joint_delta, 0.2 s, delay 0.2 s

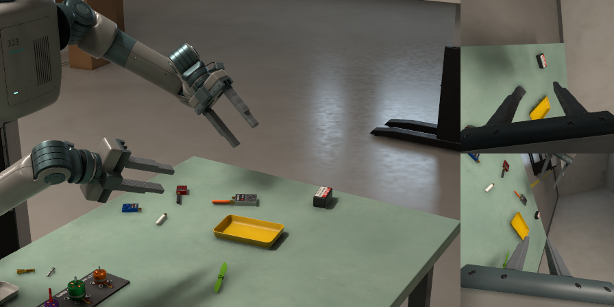R joints 34 38 -11 99 -88 71 68, 687 -219 205, 41 84 -37, 44 18 88, 40. L joints 42 39 -40 130 -153 94 -41, 651 213 165, 75 -8 -66, 66 -6 75, 78. Torso joints 687. Camera 1555 -1459 857, -46 81 -37, 87 49 -1

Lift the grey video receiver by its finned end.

R520490486466514521685500 L613464361437528557397500
